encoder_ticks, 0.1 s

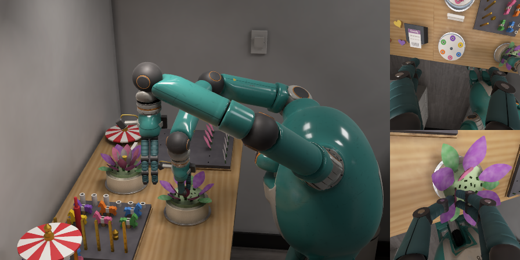R joints 121 20 -100 78 -66 90 -8, 429 13 129, -5 -34 -94, -12 -93 34, 1, tips 0 -9 145, 12 8 146, -12 9 147. L joints 141 67 -109 52 -60 114 -79, 488 375 441, 0 1 -100, 0 -100 -1, 126, tips 0 75 145, 12 -74 147, -12 -74 147. Torso joints 474. Base. Camera 344 1600 1148, 2 -89 -45, -100 -2 -2
3427,2280,916,2933,1302,3075,1956,1,0,-9,145,12,8,146,-12,9,147,3650,2813,807,2642,1370,3344,1152,126,0,75,145,12,-74,147,-12,-74,147,474,0,0,2048

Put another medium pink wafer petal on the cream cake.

3427,2282,916,2936,1301,3075,1957,0,0,-8,145,12,7,146,-12,8,147,3650,2813,807,2643,1370,3344,1152,126,0,75,145,12,-74,147,-12,-74,147,474,0,0,2048
